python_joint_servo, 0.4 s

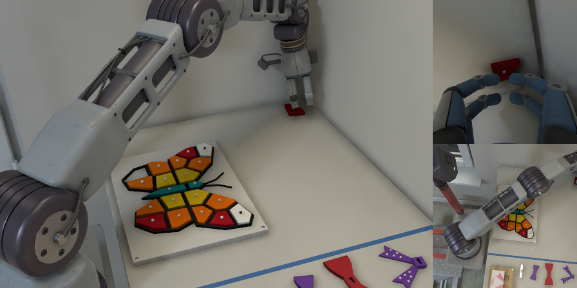R joints -38 61 47 -9 68 -29, 955 448 826, 16 -7 -99, 35 94 -1, 14, tips 18 -15 130, 18 15 131, -18 15 131, -18 -14 130. Torso joints 298. Base. Camera 412 -665 1468, 23 82 -52, 95 -30 -5
arm.servo_j([-0.657, 1.062, 0.818, -0.161, 1.180, -0.502])
arm.gripper.move(0.014)
arm.move_thumb(0.018, -0.015, 0.130)
arm.move_index(0.018, 0.015, 0.131)
arm.move_middle(-0.018, 0.015, 0.131)
arm.move_ring(-0.018, -0.014, 0.130)
torso.move(0.298)
base.move(0.000, 0.000, 0.000)

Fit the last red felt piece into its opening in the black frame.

arm.servo_j([-0.657, 1.062, 0.829, -0.162, 1.167, -0.502])
arm.gripper.move(0.011)
arm.move_thumb(0.018, -0.012, 0.130)
arm.move_index(0.018, 0.013, 0.131)
arm.move_middle(-0.018, 0.013, 0.131)
arm.move_ring(-0.018, -0.013, 0.130)
